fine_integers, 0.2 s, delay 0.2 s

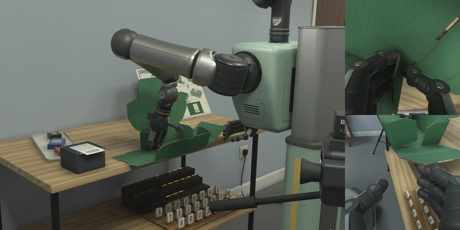R 403 -213 783, 30 89 -35, 95 -26 15, 45, tips 0 -32 145, 23 30 146, 0 31 146, -23 31 146. L 522 137 786, 35 5 -94, -41 90 -11, 0, tips 0 5 143, 23 -12 145, 0 -10 146, -23 -8 147. Base. Camera -769 1263 1302, 70 -68 -22, -69 -72 1
40291,-21250,78277,-16668,-14113,-12971,4512,0,-3207,14474,2303,3043,14639,0,3075,14634,-2303,3092,14649,52228,13714,78605,-6151,27113,-436,0,0,451,14274,2303,-1213,14510,0,-987,14646,-2303,-836,14655,0,0,0

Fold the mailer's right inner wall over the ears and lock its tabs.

42506,-21110,80461,-13140,-20443,-13651,4566,0,-3250,14481,2303,3199,14631,0,3114,14616,-2303,3073,14704,51881,13904,77257,-6134,27256,-242,0,0,-1046,13470,2303,-1218,14712,0,348,14108,-2303,500,14053,-4,4,-1
